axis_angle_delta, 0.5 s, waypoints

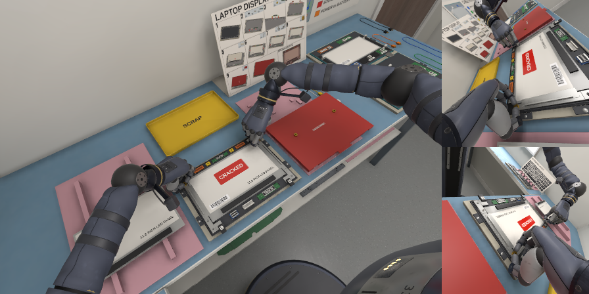R 544 -157 2, -2 6 -100, -38 92 6, 0, tips 17 35 106, 19 57 108, 7 44 64, -10 41 57, -21 40 52. L 555 119 2, 2 -5 -100, -32 95 -5, 0, tips 18 -35 106, 19 -56 108, 6 -44 63, -10 -41 57, -22 -41 52. Base. Camera 216 185 634, 50 -30 -82, -57 -82 -5

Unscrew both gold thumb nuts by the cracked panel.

right position: -0.2 0.1 -0.1; rotation: -0.01 0.00 1.00 43.4; gripper: 0.0; thumb: 0.1 1.2 -0.6; index: 0.2 -1.1 -0.6; middle: 0.0 0.0 -0.1; ring: 0.0 0.2 -0.1; little: 0.0 0.0 0.0
left position: -0.1 0.2 -0.2; rotation: -0.01 -0.01 1.00 42.8; gripper: 0.0; thumb: 0.1 -1.1 -0.6; index: 0.2 1.1 -0.7; middle: 0.0 0.0 0.0; ring: 0.0 -0.1 -0.1; little: 0.0 -0.1 -0.1
base: 0.0 0.0 0.0
